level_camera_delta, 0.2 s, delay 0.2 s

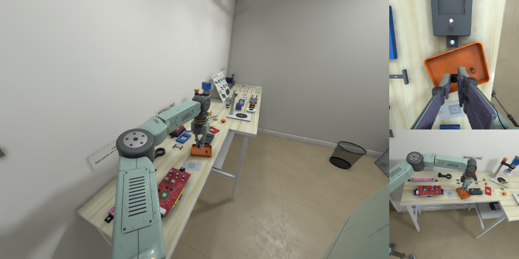R 29 468 603, 0 100 0, 90 0 -43, 12. Base. Camera 521, 0 52 86, 100 0 0

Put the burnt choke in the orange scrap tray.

R499523500500500500488
